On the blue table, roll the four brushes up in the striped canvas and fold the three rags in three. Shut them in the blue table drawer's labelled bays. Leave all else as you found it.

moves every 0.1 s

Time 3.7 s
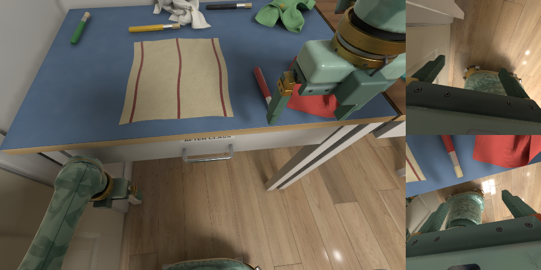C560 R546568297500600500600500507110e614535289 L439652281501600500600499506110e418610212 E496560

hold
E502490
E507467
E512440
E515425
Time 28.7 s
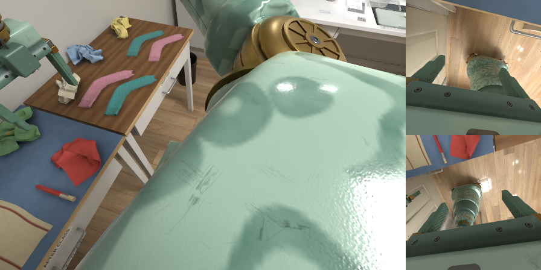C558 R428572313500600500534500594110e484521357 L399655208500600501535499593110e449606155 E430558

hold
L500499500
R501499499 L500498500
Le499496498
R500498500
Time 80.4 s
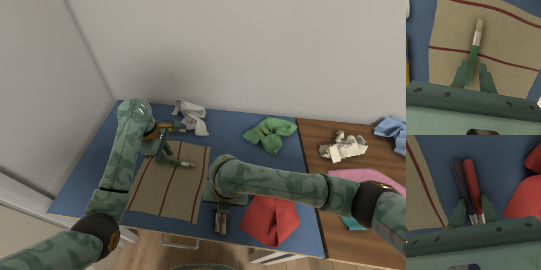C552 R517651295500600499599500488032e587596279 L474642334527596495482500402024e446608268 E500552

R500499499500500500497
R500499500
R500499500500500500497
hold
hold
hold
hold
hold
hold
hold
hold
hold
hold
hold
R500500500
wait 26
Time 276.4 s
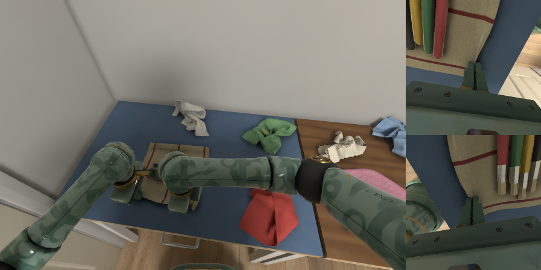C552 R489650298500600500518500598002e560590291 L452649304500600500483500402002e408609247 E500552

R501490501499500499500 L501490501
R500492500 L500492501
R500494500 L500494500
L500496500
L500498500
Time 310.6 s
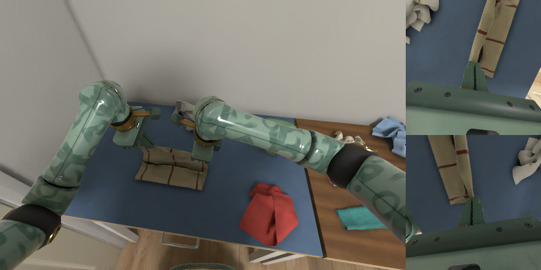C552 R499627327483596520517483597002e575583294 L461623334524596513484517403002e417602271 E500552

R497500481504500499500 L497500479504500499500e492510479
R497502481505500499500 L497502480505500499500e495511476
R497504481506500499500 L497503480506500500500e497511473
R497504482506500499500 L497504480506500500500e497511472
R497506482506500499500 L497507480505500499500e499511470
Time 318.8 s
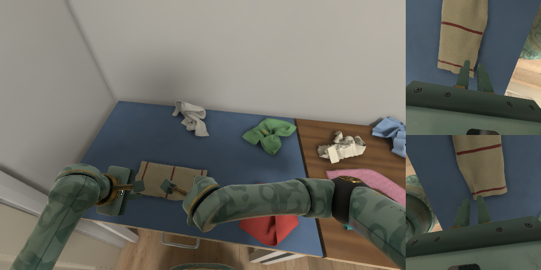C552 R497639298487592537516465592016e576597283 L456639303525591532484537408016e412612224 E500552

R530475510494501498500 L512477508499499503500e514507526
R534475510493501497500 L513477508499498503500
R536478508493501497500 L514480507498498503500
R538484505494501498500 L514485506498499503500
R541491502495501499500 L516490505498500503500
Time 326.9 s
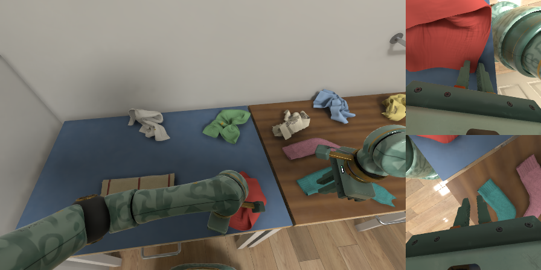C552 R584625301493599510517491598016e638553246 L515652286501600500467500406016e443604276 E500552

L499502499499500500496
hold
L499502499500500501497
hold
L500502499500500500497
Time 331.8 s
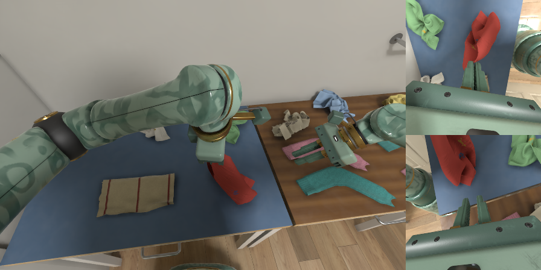C552 R571622321431573501499498600016e632564255 L510595311513597520488522403002e436569304 E500552

R489497511499498513500 L495463517505496498500e495472510
R489497510499498513500 L495463516505496497500e496474508
R489496510499498513500 L495463516505496497500e495474507
R490496511500498513500 L494463517505496498500e495473505
R490496511500498512500 L494463517505495498500e496473504
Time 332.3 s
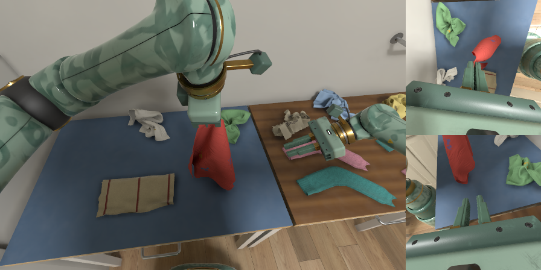C552 R565620327416554497496500600016e626572261 L507575320515594530496531405002e433553308 E500552

R490497510499498512500 L495464516505495497500
R490496511499498513500 L495464516505496497500
R490496511499498513500e481519512 L494463517505496498500e492467501
R491496510499498512500e479520511 L494464516505496498500
R492497508499499510500e481517509 L496470513505497498500
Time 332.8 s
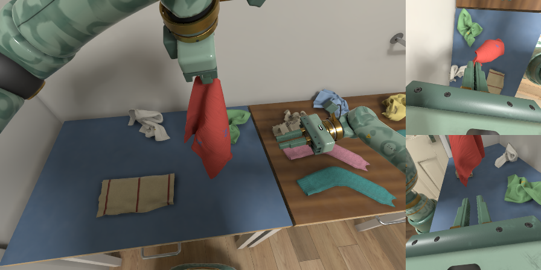C552 R560618333406533492492500600016e617581268 L505555329516590540505539408002e430538309 E500552

R494498506500499507500e485512507 L497479509504498498500
R497499502500499504500 L498489504
L499496501
hold
hold
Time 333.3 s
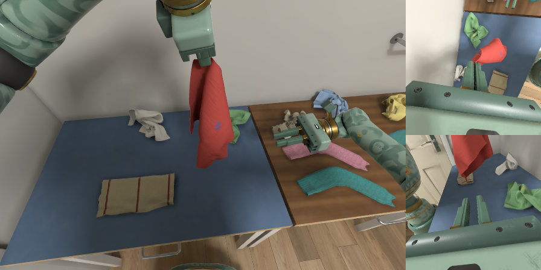C552 R558618334404526491491500600016e613584270 L504550332517589543508542410002e430535309 E500552

R500500500
hold
hold
hold
hold
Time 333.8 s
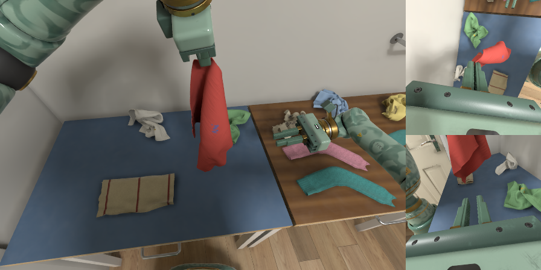C552 R558618334404526491491500600016e613584270 L504550332517589543508542410002e430535309 E500552

hold
hold
hold
hold
hold
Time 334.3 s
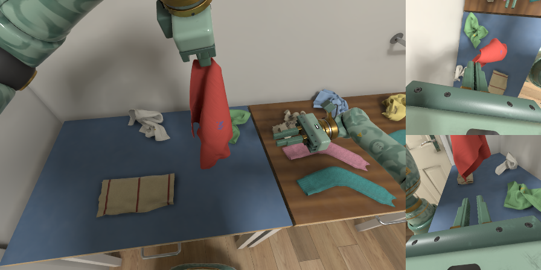C552 R558618334404526491491500600016e613584270 L504550332517589543508542410002e430535309 E500552

hold
hold
hold
hold
hold
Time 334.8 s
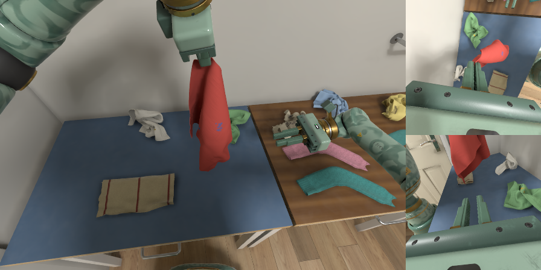C552 R558618334404526491491500600016e613584270 L504550332517589543508542410002e430535309 E500552

hold
hold
hold
hold
hold
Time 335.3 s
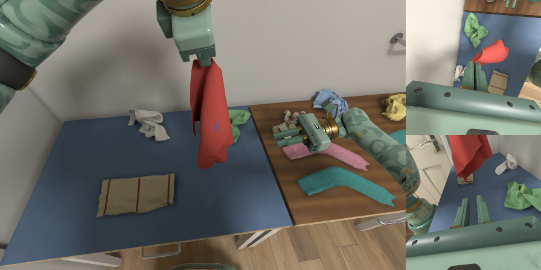C552 R558618334404526491491500600016e613584270 L504550332517589543508542410002e430535309 E500552

hold
hold
hold
hold
hold
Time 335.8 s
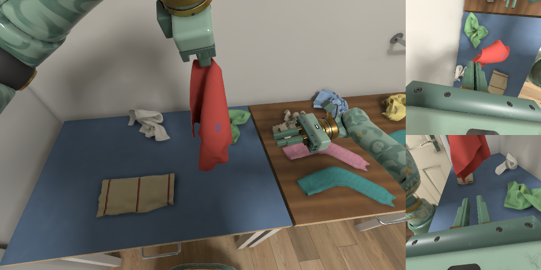C552 R558618334404526491491500600016e613584270 L504550332517589543508542410002e430535309 E500552

hold
hold
hold
hold
hold
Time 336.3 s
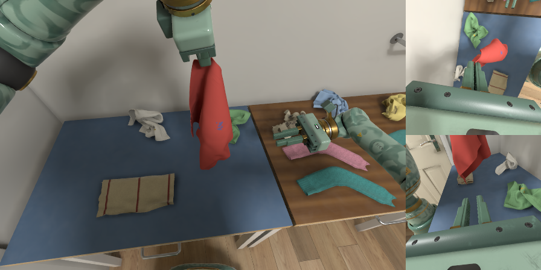C552 R558618334404526491491500600016e613584270 L504550332517589543508542410002e430535309 E500552

hold
hold
hold
hold
hold
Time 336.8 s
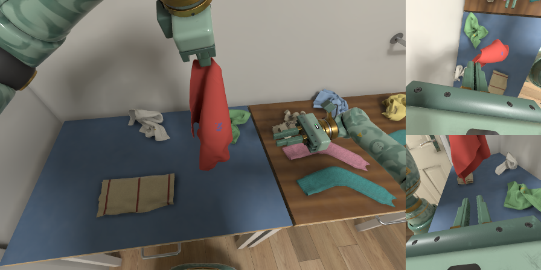C552 R558618334404526491491500600016e613584270 L504550332517589543508542410002e430535309 E500552

hold
hold
hold
hold
hold
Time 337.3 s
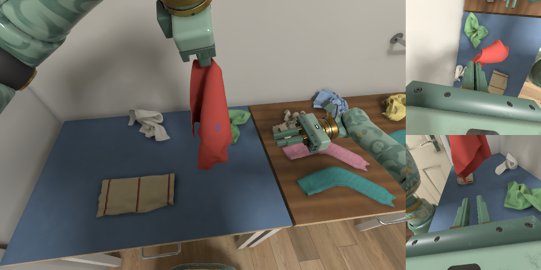C552 R558618334404526491491500600016e613584270 L504550332517589543508542410002e430535309 E500552

hold
hold
R499499499500500500534 L500499500500502501500
R497498499e498504497 L500499501501505502500
R495498498e497506496 L499500502501509504500
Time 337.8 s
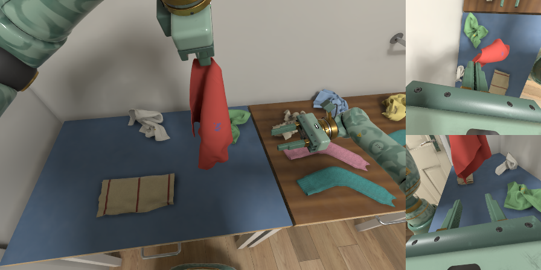C552 R558618334404526491491500600050e612585270 L504550332517589543502543410002e430535309 E500552

R494497497e498505496 L499500502502511505500
R493496498e498504497 L499499503502512506500e500501500
R493497498e497505497 L499499503502512506500e498497500
R493497498e497505497 L499499503502513505500
R494497498e498505496 L499500502502513505500
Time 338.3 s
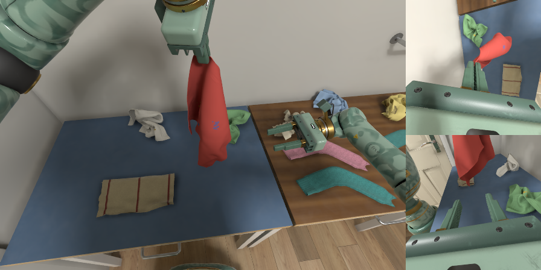C552 R554616333404526491491500600050e611588268 L503550334518589541477545414002e430536309 E500552

R494497497 L499500502501512505500
R493497497 L500499503501512506500e499498500
R493496498 L499499503502512506500
R494497498 L499499502502512505500e497498499
R494497498 L499499502502512505500
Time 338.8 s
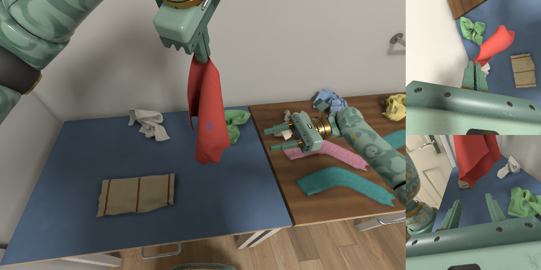C552 R551615332404526491491500600050e611589267 L503550336517590540454543423002e431537309 E500552

R493497497 L499499503502513506500
R493498497 L499500502501513506500
R494497498 L499500503501512505500e499498500
R494497498 L499500503502512505500
R494496498 L499499503502512505500
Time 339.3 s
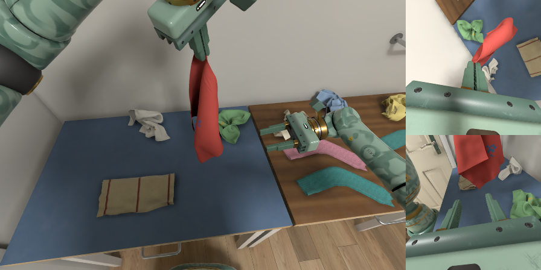C552 R547614331404526491491500600050e611589266 L503550338517591538433539437002e431537309 E500552

R493496498 L499499502502513505500e500499500
R494497498 L499499502502512506500
R493497497 L498499503502512506500
R493497497 L499499502501513505500
R494497498 L499499502501513505500
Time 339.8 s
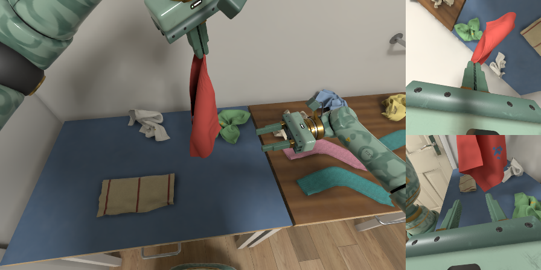C552 R544613331404526491491500600050e611590266 L502550339517591537418534454002e431537309 E500552

R494497498 L499500503502512506500e500497500
R494497498 L499500503502512506500
R494497497 L499499502502512505500e499497500
R493497497 L499499502502512505500
R493497498 L499499503502512505500e500498500
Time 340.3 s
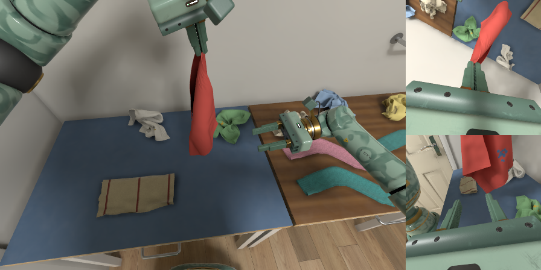C552 R540611329404526491491500600050e611590265 L502549341515592536406525478002e431536309 E500552

R494497498 L499499503501513505500
R494497497 L499499503501512506500e501497500
R494497497 L499500502502512506500
R494497498 L499499502502512505500
R495497499 L499499502501510504500
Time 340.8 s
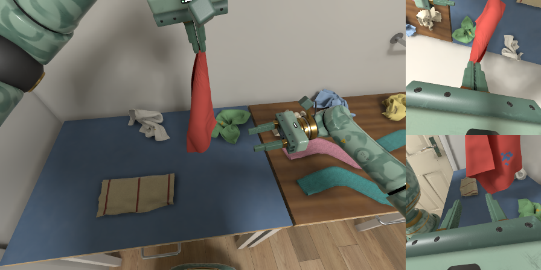C552 R537609329404526491491500600050e610591265 L501549342514592535401516498002e432536309 E500552

R496498499 L499500501501507503500e500498500
L500500500
R499499499
L500499499500501500500
hold
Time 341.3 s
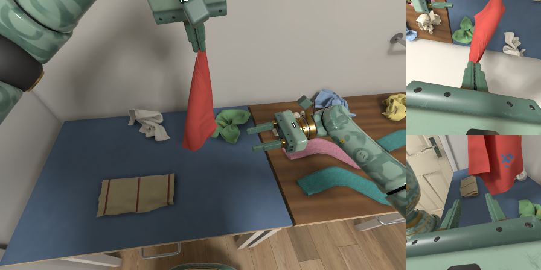C552 R536609328404526491491500600050e610591265 L501549343514593535401513505002e432535309 E500552

L500500500500500500500
hold
hold
L500499499
hold
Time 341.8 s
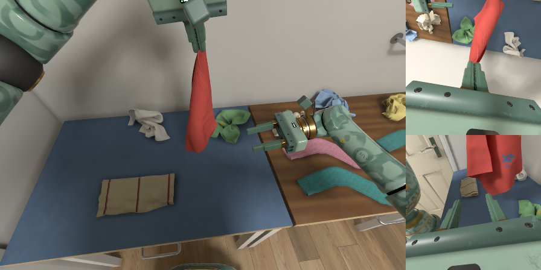C552 R536609328404526491491500600050e610591265 L501549343514593535401513505002e432536309 E500552

hold
hold
hold
hold
hold
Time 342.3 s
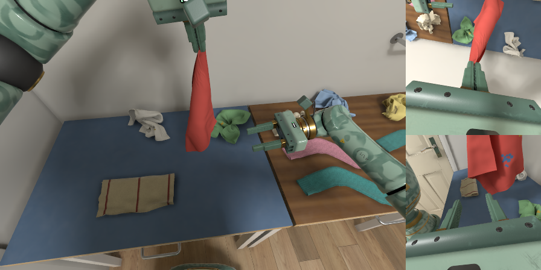C552 R536609328404526491491500600050e610591265 L501549343514593535401513505002e432535309 E500552

hold
hold
hold
hold
hold
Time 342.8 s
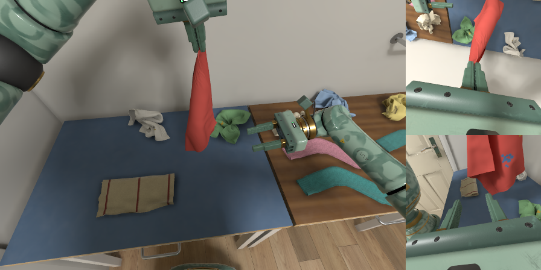C552 R536609328404526491491500600050e610591265 L501549343514593535401513505002e432535309 E500552

hold
hold
hold
hold
hold
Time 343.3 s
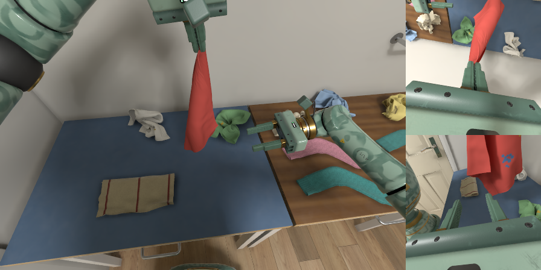C552 R536609328404526491491500600050e610591265 L501549343514593535401513505002e432535309 E500552

hold
hold
hold
R497498502500499500500
R492496504500498501500
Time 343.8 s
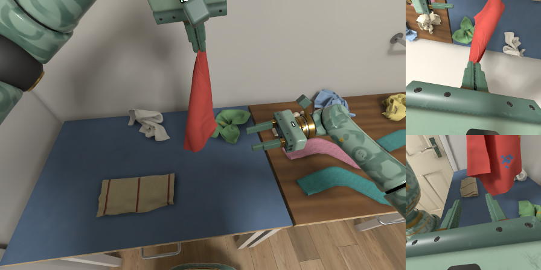C552 R535608329404526491490500600050e610591266 L501549343514593535401513505002e432535309 E500552

R488495507500497501500
R485494510500496501500
R483493511500495501500
R483492511499495501500
R483493511499495501500
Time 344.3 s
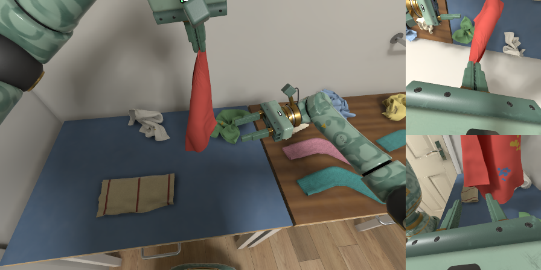C552 R527605335404523482482501598050e602590275 L501549343514593535401513505002e432535309 E500552

R483493510500495501500
R483494509500495502500
R483495507500495501500
R481497504
R480498501500499500500
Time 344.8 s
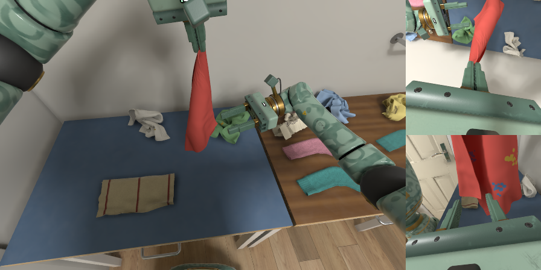C552 R517603339406521475474500597050e592588284 L501549343514593535401513505002e432535309 E500552

R480500498
R480502496
R483502496
R488501496
hold
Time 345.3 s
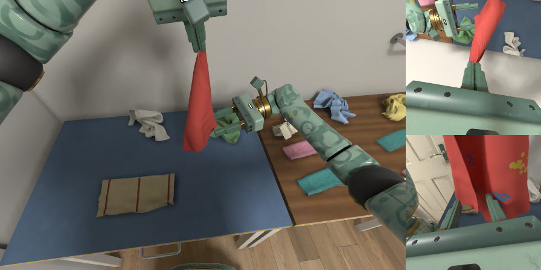C552 R509604337406521475474500597050e587590285 L501549343514593535401513505002e432535309 E500552

R499500499
hold
hold
hold
hold
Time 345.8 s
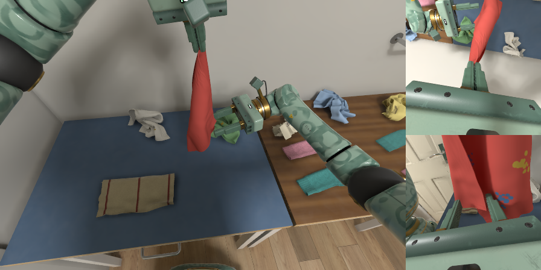C552 R509604337406521475474500597050e587590285 L501549343514593535401513505002e432535309 E500552

hold
hold
hold
hold
hold
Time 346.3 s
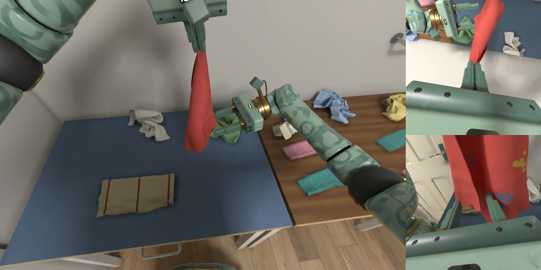C552 R509604337406521475474500597050e587590285 L501549343514593535401513505002e432535309 E500552

hold
hold
hold
hold
hold
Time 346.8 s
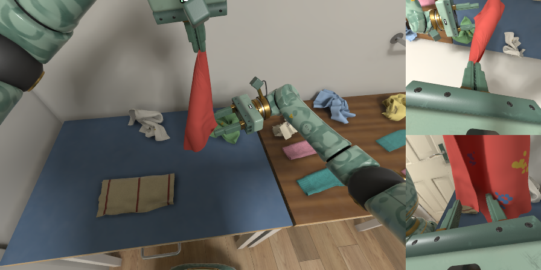C552 R509604337406521475474500597050e587590285 L501549343514593535401513505002e432535309 E500552

hold
hold
hold
hold
hold
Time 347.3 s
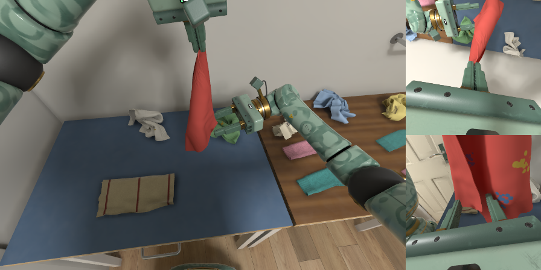C552 R509604337406521475474500597050e587590285 L501549343514593535401513505002e432535309 E500552

hold
hold
hold
hold
hold
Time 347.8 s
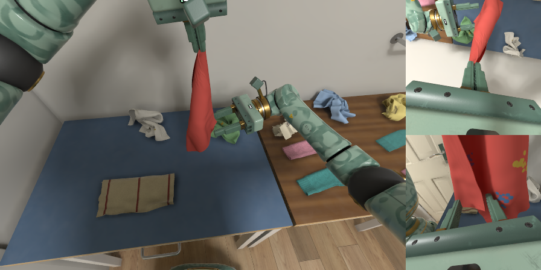C552 R509604337406521475474500597050e587590285 L501549343514593535401513505002e432535309 E500552

hold
hold
hold
hold
hold
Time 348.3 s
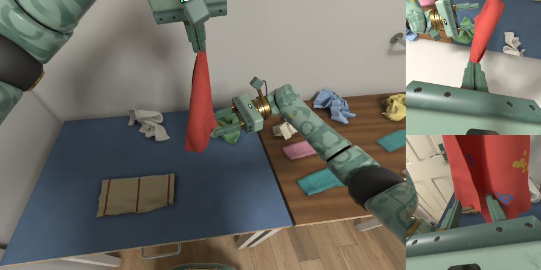C552 R509604337406521475474500597050e587590285 L501549343514593535401513505002e432535309 E500552

hold
hold
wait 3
R499500499500500500496
R498500499
R497500499500500500496
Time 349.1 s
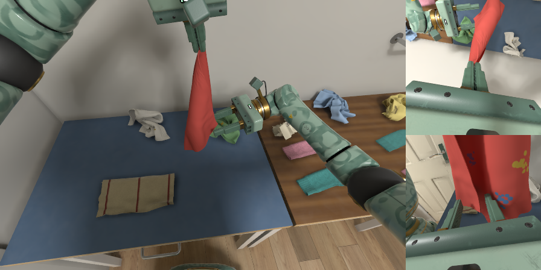C552 R509604337406521475474500597046e587590285 L501549343514593535401513505002e432535309 E500552

R497500499
R499500499500500500496
hold
R500499499500500500496
hold
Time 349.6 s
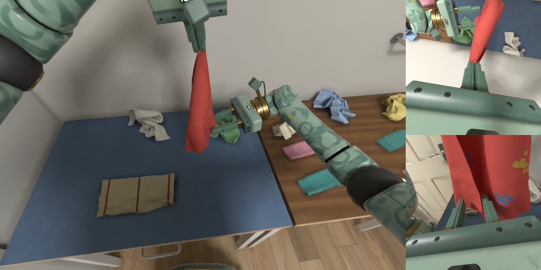C552 R508604337406521475474500597034e587590285 L501549343514593535401513505002e432535309 E500552

R500499499500500500496
hold
R500500500500500500496
hold
R500499500501500500496
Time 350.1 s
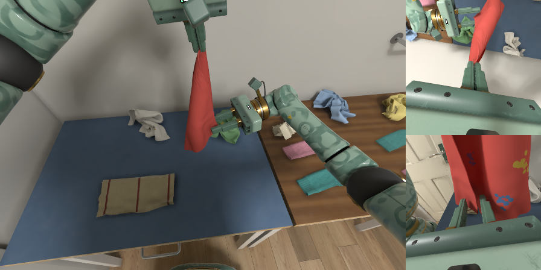C552 R508604337406521475474501597026e587590285 L501549343514593535401513505002e432535309 E500552

R500499499
R500500499500500500496
hold
R500499500500500500496
hold
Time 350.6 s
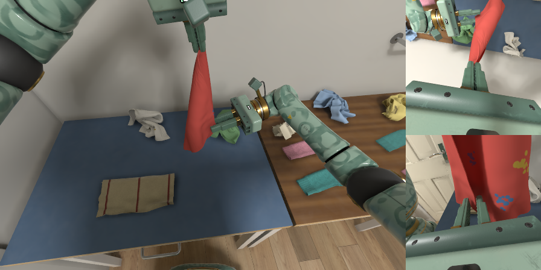C552 R508604337406521475474500597014e587590285 L501549343514593535401513505002e432535309 E500552

R500499499500500500496
hold
R500500499500500500497
hold
R500500500500500500497
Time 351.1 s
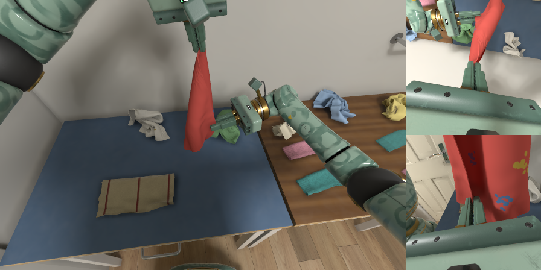C552 R508604337406521475474500597005e587591285 L501549343514593535401513505002e432535309 E500552

hold
hold
hold
hold
R499499499500500500506
hold
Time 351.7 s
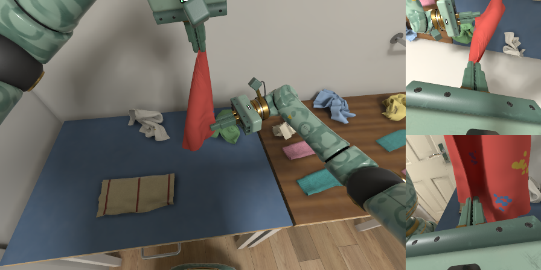C552 R508604337406521475474500597002e587590285 L501549343514593535401513505002e432535309 E500552

hold
hold
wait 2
R504499500501501498500 L499501499499497499500
R508499501502501496500 L499502499498493498500
R512498501503501494500 L498503498498490496500
